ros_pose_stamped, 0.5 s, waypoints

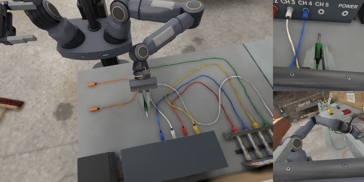R 317 -101 1196, -7 100 -7, 97 5 -22, 110. L 562 254 936, 80 4 -60, 4 -100 0, 14. Camera 737 206 1495, -40 3 -91, 11 99 -2
right_pose: {position: {x: 0.3174, y: -0.1012, z: 1.1957}, orientation: {x: -0.555, y: -0.477, z: -0.408, w: 0.546}}
right_gripper: {position: 0.1100}
left_pose: {position: {x: 0.5621, y: 0.2544, z: 0.9359}, orientation: {x: -0.893, y: -0.019, z: -0.449, w: 0.011}}
left_gripper: {position: 0.0136}

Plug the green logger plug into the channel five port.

right_pose: {position: {x: 0.3183, y: -0.1014, z: 1.1952}, orientation: {x: -0.555, y: -0.477, z: -0.408, w: 0.546}}
left_pose: {position: {x: 0.6524, y: 0.2537, z: 0.9242}, orientation: {x: -0.892, y: -0.035, z: -0.450, w: 0.016}}
left_gripper: {position: 0.0000}
